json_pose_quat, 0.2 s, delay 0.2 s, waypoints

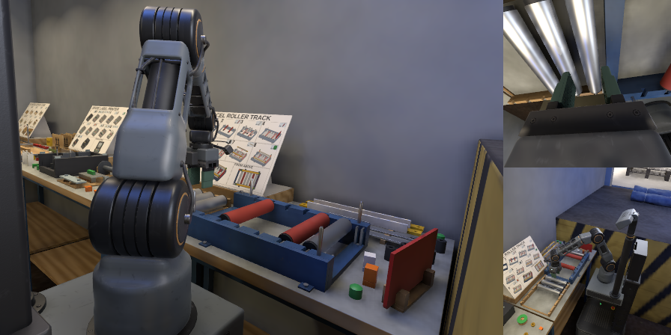R 429 255 101, 0 -1 -100, -3 -100 1, 44. Base. Camera -189 -356 299, 81 56 -17, 58 -81 6
{"arm": {"position": [0.429, 0.255, 0.101], "rotation": [0.004, 1.000, -0.015, 0.000], "gripper": 0.044}, "base": [0.000, 0.000, 0.000]}

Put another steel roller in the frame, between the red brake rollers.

{"arm": {"position": [0.431, 0.350, 0.086], "rotation": [-0.002, 1.000, -0.015, 0.002]}}
